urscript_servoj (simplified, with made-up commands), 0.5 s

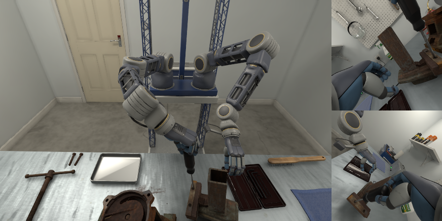R joints 24 76 81 45 -33 68 -60, 870 -31 257, 2 18 -98, 28 94 18, 14, tips 14 21 104, 13 58 105, 5 38 53, -9 36 47. L joints 36 59 46 108 18 -42 -44, 837 133 131, 42 -7 -90, -90 -9 -42, 30, tips 13 -18 105, 18 -61 105, 3 -60 105, -10 -61 102. Torso joints 673. Camera 1237 -97 667, -82 -1 -57, -2 100 0
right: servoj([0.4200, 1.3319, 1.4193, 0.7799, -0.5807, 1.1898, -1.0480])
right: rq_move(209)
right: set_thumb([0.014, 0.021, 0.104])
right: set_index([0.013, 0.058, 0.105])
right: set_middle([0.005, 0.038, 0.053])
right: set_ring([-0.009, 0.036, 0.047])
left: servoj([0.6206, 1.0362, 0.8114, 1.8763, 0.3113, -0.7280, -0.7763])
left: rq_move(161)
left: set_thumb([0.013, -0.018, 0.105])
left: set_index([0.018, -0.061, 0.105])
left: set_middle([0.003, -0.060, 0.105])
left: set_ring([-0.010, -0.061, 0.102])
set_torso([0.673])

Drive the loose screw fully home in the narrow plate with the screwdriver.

right: servoj([0.5504, 1.1131, 1.1812, 1.2383, -0.6823, 0.6341, -0.2680])
right: rq_move(255)
right: set_thumb([0.018, 0.055, 0.089])
right: set_index([0.019, 0.024, 0.088])
left: servoj([0.6206, 1.0376, 0.8109, 1.8755, 0.3103, -0.7281, -0.7761])
left: rq_move(159)
left: set_thumb([0.013, -0.018, 0.104])
left: set_middle([0.004, -0.060, 0.105])
left: set_ring([-0.010, -0.062, 0.102])
